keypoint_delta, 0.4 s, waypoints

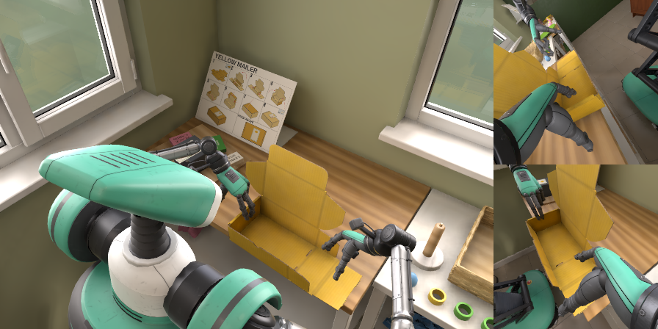R 225 958 660, -55 81 -22, -4 23 97, 96, tips 15 -13 123, 24 103 125, 6 107 125, -10 40 66, -22 39 60. L -50 991 884, -1 100 -4, -81 1 59, 96, tips 15 12 123, 23 -104 125, 6 -106 125, -10 -40 66, -21 -39 60. Base. Camera 1886, -1 67 74, 100 1 0

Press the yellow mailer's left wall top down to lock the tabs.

R541522471429463542488483530t500501500i500503499m500500500r500500499l500500500 L506546496509499515499500502t500500501i500499500m500501501r500500500l500500500 B500500500
